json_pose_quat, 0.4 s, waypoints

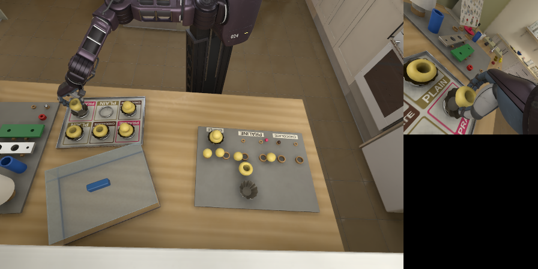R 90 -747 73, 0 0 -100, -34 -94 0, 41, tips 12 13 105, 19 67 105, 6 66 105, -9 36 48, -18 35 44. Base. Camera 754 -566 770, -40 28 -87, 46 89 7
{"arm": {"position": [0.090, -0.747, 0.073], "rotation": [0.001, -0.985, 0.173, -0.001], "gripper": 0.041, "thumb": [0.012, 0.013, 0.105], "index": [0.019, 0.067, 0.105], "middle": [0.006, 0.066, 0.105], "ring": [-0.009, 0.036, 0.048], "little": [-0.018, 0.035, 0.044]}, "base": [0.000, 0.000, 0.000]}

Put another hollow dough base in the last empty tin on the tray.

{"arm": {"position": [0.091, -0.747, 0.071], "rotation": [0.001, -0.985, 0.172, 0.000], "gripper": 0.026, "thumb": [0.013, 0.019, 0.104], "index": [0.019, 0.063, 0.105], "middle": [0.005, 0.064, 0.104], "little": [-0.018, 0.034, 0.045]}}
